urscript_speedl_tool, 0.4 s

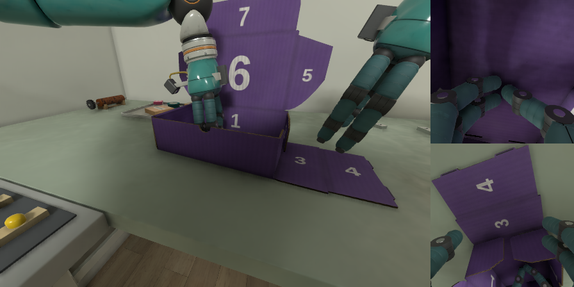R 184 77 226, -23 96 17, -65 -3 -76, 90, tips 0 -54 145, 12 53 147, -12 54 146. L 3 134 315, 18 98 -9, 31 3 95, 0, tips 0 8 145, 12 -9 145, -12 -8 147. Base. Head 13 25. Camera 955, 0 42 91, 100 0 0

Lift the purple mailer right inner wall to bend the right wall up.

speedl(in_tool([0.030, 0.003, -0.026, -0.06, 0.12, 0.37]), a=5) # right
rq_move(72) # right
set_thumb([0.000, 0.000, 0.000]) # right
set_index([0.000, 0.000, 0.000]) # right
set_middle([0.000, 0.000, 0.000]) # right
speedl(in_tool([0.000, 0.000, 0.000, 0.00, 0.00, 0.00]), a=5) # left
rq_move(251) # left
set_thumb([0.000, 0.007, 0.004]) # left
set_index([0.000, 0.022, 0.001]) # left
set_middle([0.000, 0.000, 0.000]) # left
set_base([0.000, 0.000, 0.000])
set_head([0.00, 0.00])
